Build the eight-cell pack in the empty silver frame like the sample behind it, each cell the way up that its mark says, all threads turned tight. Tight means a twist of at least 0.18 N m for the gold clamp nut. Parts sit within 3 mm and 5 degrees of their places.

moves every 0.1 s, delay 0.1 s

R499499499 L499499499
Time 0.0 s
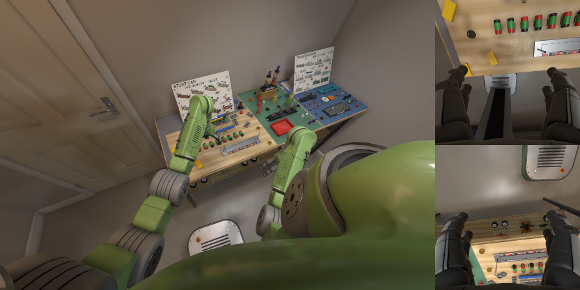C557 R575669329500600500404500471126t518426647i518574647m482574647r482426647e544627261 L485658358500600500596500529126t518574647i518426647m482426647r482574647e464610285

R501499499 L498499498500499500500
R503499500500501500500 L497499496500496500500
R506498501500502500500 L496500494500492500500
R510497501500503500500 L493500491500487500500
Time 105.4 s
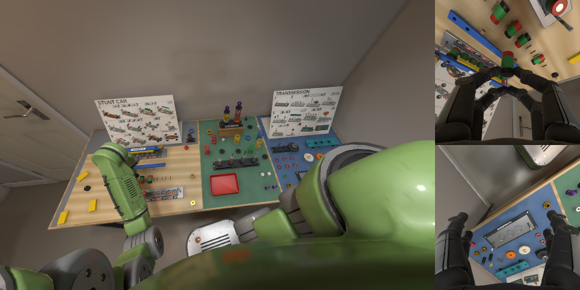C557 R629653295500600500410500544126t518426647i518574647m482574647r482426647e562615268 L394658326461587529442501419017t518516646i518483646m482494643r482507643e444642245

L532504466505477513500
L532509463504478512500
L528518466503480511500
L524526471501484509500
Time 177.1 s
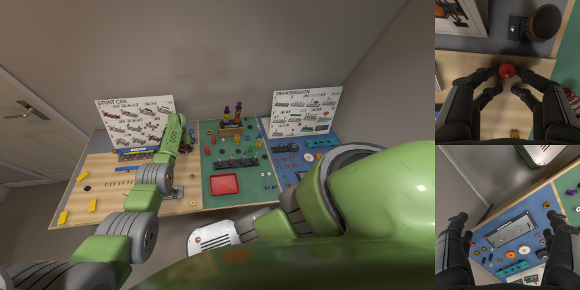C557 R629653295500600500410500544126t518426647i518574647m482574647r482426647e562616268 L452691369500600500599500516024t519519647i518479647m482485646r482514646e450613294

Lt500499499
L498496497500498500500t500498499i500504499m500501500r500499500
L495489495500493500500t500495499i500508498m500505499r500495499
L491478490500485500500t500492497i500512496m500509497r500491497
L486465483500476500500t500492497i500512496r500492497
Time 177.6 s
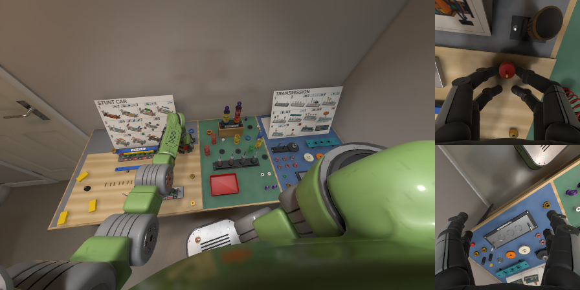C557 R629653295500600500410500544126t518426647i518574647m482574647r482426647e562616267 L451690368500600500598500521024t519519646i518479646m482485646r482514645e450613292

L482461477500466500500t500493498i500510497m500504499r500496499
L477465473499459500500t500495499i500508498m500499501r500501501
L475476471499455500500t500496499i500506499m500496502r500504502
L474488471499453500500t500496499i500504499m500495502r500505502
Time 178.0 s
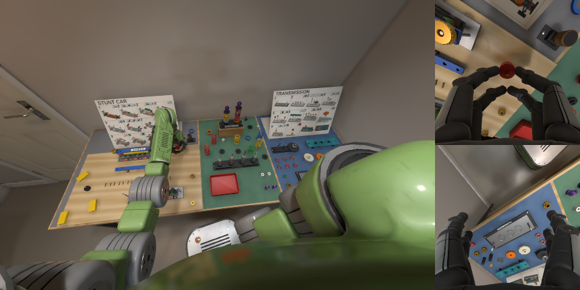C557 R629653295500600500410500544126t518426647i518574647m482574647r482426647e562616268 L443674360500600501577499564023t519518647i518480646m482491644r482508644e447616282

L474497471499453500500t500497499i500504499m500495501r500505501
L475500470499453500500i500503499m500496501r500504501
L475500470499453500500t500498500
L474500470499453500500m500498501r500502501
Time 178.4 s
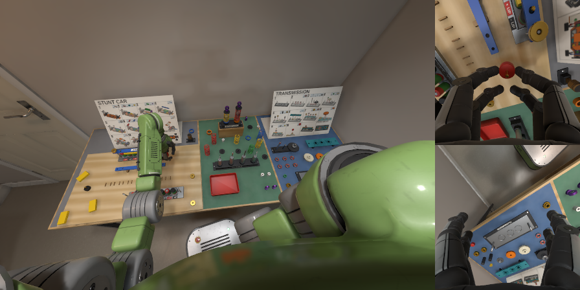C557 R629653295500600500410500544126t518426647i518574647m482574647r482426647e562616268 L433671348500600501517499599024t519519647i518479647m482486645r482513645e443621271

L474500470499453500500i500503500
L474500470499453500500t500498499
L474500470499453500500m500499500r500501500
L474501471499453500500i500502499
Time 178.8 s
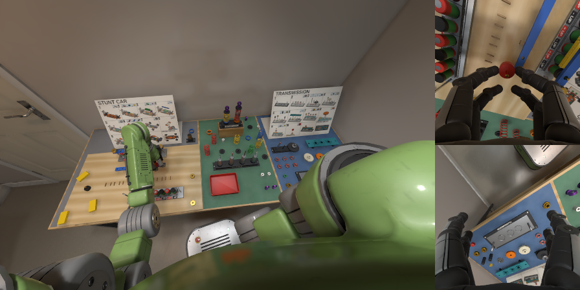C557 R629653295500600500410500544126t518426647i518574647m482574647r482426647e562616268 L422671335500600501448499586024t519519647i518478647m482484646r482515646e441626262

L474501471499454500500m500499500
L475500471499454500500
L475500470499454500500
L475500470499454500500i500504499m500501500r500499500
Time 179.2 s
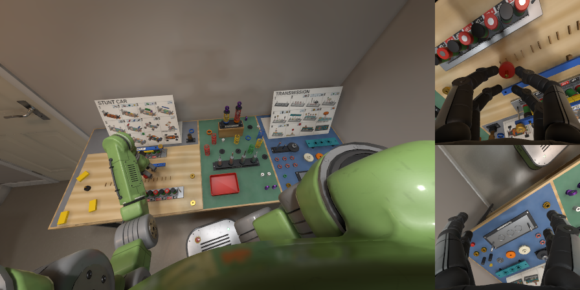C557 R629653295500600500410500544126t518426647i518574647m482574647r482426647e562616268 L411671323500600500405500531024t519519647i518478647m482483646r482515646e440630254

L475500471500454500500i500505499
L475500471500454500500r500498500
L477501473499457500500t500497499i500504499r500499500
L480505476499463500500t500497499
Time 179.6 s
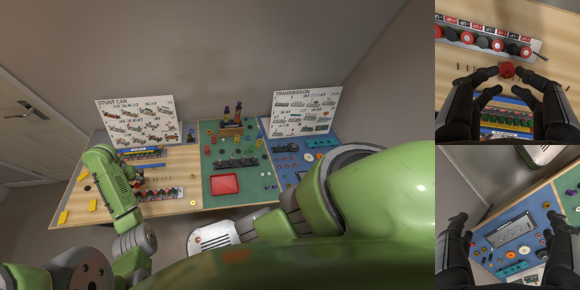C557 R629653295500600500410500544126t518426647i518574647m482574647r482426647e562616268 L400671310500600501408500461024t519519647i518479647m482484646r482514646e439633248

L485508482499472500500t500498499i500503499r500501500
L490509489500482500500m500499500
L494508494500490500500i500502499
L498504497i500503499
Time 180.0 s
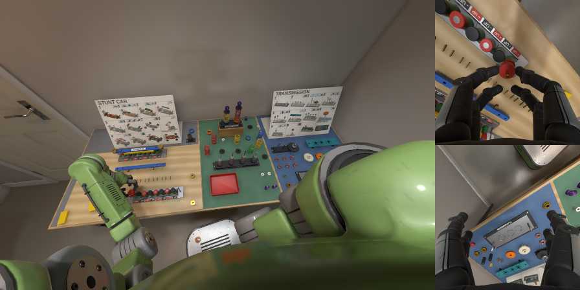C557 R629653295500600500410500544126t518426647i518574647m482574647r482426647e562616268 L393674302500600500433501425024t519519647i518479647m482484646r482514646e439636245

Lt500496499i500505499m500502499r500498499
Lt500495499i500507498m500505499r500496499
Lt500494499i500508498r500495499
Lt500495499m500503499r500497499
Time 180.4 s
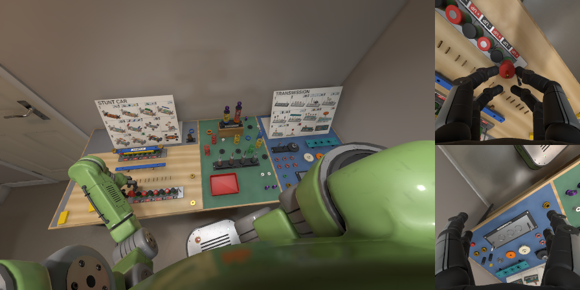C557 R629653295500600500410500544126t518426647i518574647m482574647r482426647e562616268 L392675302500600500436500423023t519518647i518479647m482486646r482513645e439636245

Lt500496499i500506499m500500499r500500499
L500500499t500497499i500505499m500498500r500502500
Lt500498499i500504499m500497501r500503501
Li500504499m500497501r500503501
